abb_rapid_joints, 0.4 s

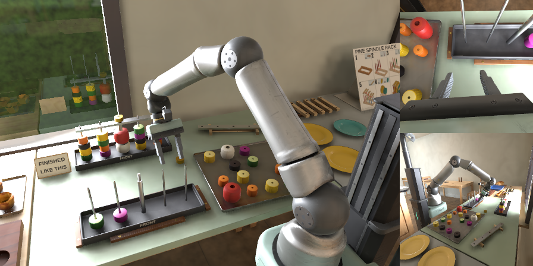R joints 78 43 15 84 -1 82 20, 248 -442 99, -5 50 -87, 99 10 0, 55. Torso joints 469. Base. Camera 467 358 718, -31 -79 -53, -93 36 1
MoveAbsJ [78.3,43.0,15.2,84.4,-0.5,82.1,19.8], vmax, fine, tool0;
g_MoveTo 55.3;
Set_torso [469.3];
Set_base [0.0,0.0,0.0];

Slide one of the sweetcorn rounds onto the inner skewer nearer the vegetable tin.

MoveAbsJ [84.8,44.1,11.6,82.3,-4.4,84.4,9.2], vmax, fine, tool0;
